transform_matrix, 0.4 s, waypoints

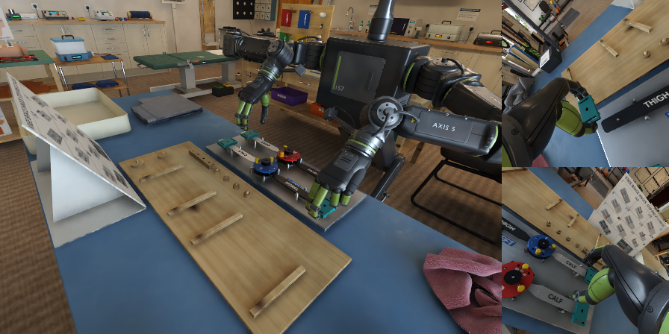R 438 -124 124, 1 -1 -100, 100 1 1, 63, tips 15 8 124, 24 86 126, 6 86 126, -10 40 66, -21 39 59. L 528 222 68, 0 0 -100, -100 0 0, 53, tips 15 -12 124, 24 -80 125, 6 -80 125, -10 -43 56, -22 -42 51. Base. Camera 940 423 440, -56 -62 -55, -76 65 4
right matrix: -0.009 1.000 0.012 0.438 1.000 0.010 -0.014 -0.124 -0.014 0.012 -1.000 0.124; gripper: 0.063; thumb: 0.015 0.008 0.124; index: 0.024 0.086 0.126; middle: 0.006 0.086 0.126; ring: -0.010 0.040 0.066; little: -0.021 0.039 0.059
left matrix: 0.003 -1.000 0.001 0.528 -1.000 -0.003 0.001 0.222 -0.001 -0.001 -1.000 0.068; gripper: 0.053; thumb: 0.015 -0.012 0.124; index: 0.024 -0.080 0.125; middle: 0.006 -0.080 0.125; ring: -0.010 -0.043 0.056; little: -0.022 -0.042 0.051
base: 0.000 0.000 0.000

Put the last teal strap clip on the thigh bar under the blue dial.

right matrix: -0.009 1.000 0.000 0.437 1.000 0.009 -0.010 -0.124 -0.010 0.000 -1.000 0.124; gripper: 0.062; index: 0.024 0.087 0.126; middle: 0.006 0.087 0.126; ring: -0.010 0.040 0.065
left matrix: 0.009 -1.000 0.005 0.491 -1.000 -0.009 0.009 0.179 -0.009 -0.005 -1.000 0.061; gripper: 0.039; thumb: 0.017 -0.029 0.122; index: 0.023 -0.072 0.124; middle: 0.006 -0.072 0.123
